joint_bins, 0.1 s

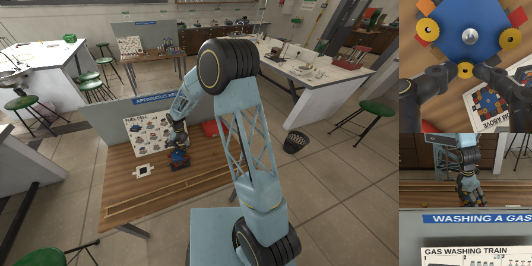R joints -21 35 11 110 -11 36 -27, 596 312 893, 0 0 -100, 39 92 0, 18, tips 0 -22 175, 30 102 173, 0 19 177, -30 103 173. Torso joints 492. Camera 21 201 1643, 69 -2 -73, -3 -100 0

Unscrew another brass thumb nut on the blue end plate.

135 129 138 128 118 129 97 4 128 127 128 128 128 128 128 130 128 128 129 127 128
